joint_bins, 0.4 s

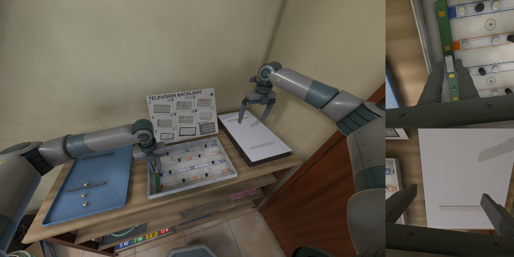R joints 85 52 -75 85 -94 100 -148, 660 -415 174, 0 0 -100, 0 -100 0, 128. L joints 72 34 -84 116 75 -93 88, 515 121 30, 0 0 -100, 12 -99 0, 25. Torso joints 676. Base. Camera 139 -13 610, 75 -10 -66, -14 -99 0

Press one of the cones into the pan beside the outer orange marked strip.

128 128 128 128 128 128 128 255 136 131 134 133 139 121 130 49 128 128 128 128
